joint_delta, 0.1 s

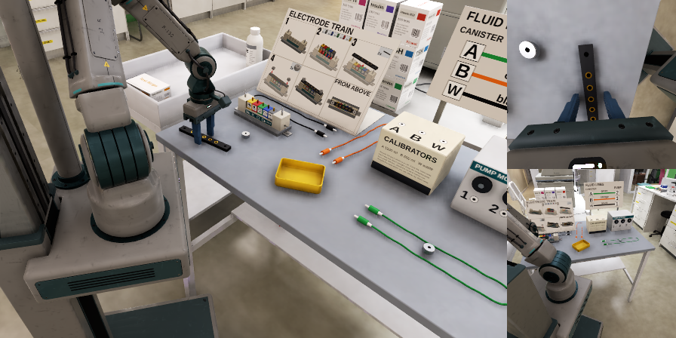R joints -104 37 -55 130 52 39 58, 260 316 15, 0 0 -100, -74 -67 0, 46. Torso joints 535. Base. Camera 162 -617 637, 20 75 -62, 97 -23 4

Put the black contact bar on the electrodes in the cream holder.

R498500498499499502502460 B500500500
